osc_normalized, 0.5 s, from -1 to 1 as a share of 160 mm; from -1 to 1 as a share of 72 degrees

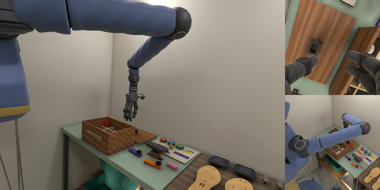R 744 -163 153, 0 -1 -100, -97 -24 0, 57, tips 0 -40 176, 15 39 178, -15 39 178. Base. Camera -38 -796 421, 81 57 -11, 58 -81 7

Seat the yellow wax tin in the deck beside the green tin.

[-0.208, 0.789, 0.060, 0.003, -0.002, 0.006, 0.25, 0.000, 0.000, 0.000, 0.000, 0.000, 0.000, 0.000, 0.000, 0.000, 0.000, 0.000, 0.000]
